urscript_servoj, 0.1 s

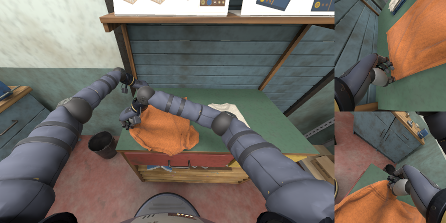R joints 67 1 -73 84 71 -69 -11, 457 178 864, 0 -3 -100, 5 100 -3, 0, tips 15 51 120, 23 58 126, 4 50 122, -12 50 122, -28 53 109. L joints 78 18 -77 31 112 -62 -80, 738 152 841, 21 -1 -98, -20 98 -5, 16, tips 12 -32 126, 25 -63 123, 3 -63 125, -12 -61 121, -28 -63 109. Torso joints 622. Base. Head 0 47. Camera 130 0 1333, 68 0 -73, 0 -100 0
servoj([1.1751, 0.0181, -1.2672, 1.4633, 1.2466, -1.1965, -0.1914]) # right
rq_move(255) # right
set_thumb([0.015, 0.051, 0.120]) # right
set_index([0.023, 0.058, 0.126]) # right
set_middle([0.004, 0.050, 0.122]) # right
set_ring([-0.012, 0.050, 0.122]) # right
set_little([-0.028, 0.053, 0.109]) # right
servoj([1.3625, 0.3070, -1.3380, 0.5383, 1.9519, -1.0770, -1.4027]) # left
rq_move(212) # left
set_thumb([0.012, -0.032, 0.126]) # left
set_index([0.025, -0.063, 0.123]) # left
set_middle([0.003, -0.063, 0.125]) # left
set_ring([-0.012, -0.061, 0.121]) # left
set_little([-0.028, -0.063, 0.109]) # left
set_torso([0.622])
set_base([0.000, 0.000, 0.0000])
set_head([-0.0023, 0.8195])

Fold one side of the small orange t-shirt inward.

servoj([1.1762, 0.0178, -1.2660, 1.4629, 1.2474, -1.1975, -0.1912]) # right
set_thumb([0.020, 0.076, 0.104]) # right
set_index([0.020, 0.036, 0.115]) # right
set_middle([0.004, 0.046, 0.120]) # right
set_ring([-0.012, 0.051, 0.122]) # right
servoj([1.3594, 0.2945, -1.3309, 0.5020, 1.9610, -1.0902, -1.3807]) # left
rq_move(189) # left
set_thumb([0.013, -0.025, 0.125]) # left
set_index([0.023, -0.068, 0.124]) # left
set_middle([0.004, -0.068, 0.125]) # left
set_ring([-0.012, -0.068, 0.121]) # left
set_little([-0.028, -0.069, 0.109]) # left
set_base([0.000, 0.000, 0.0001])
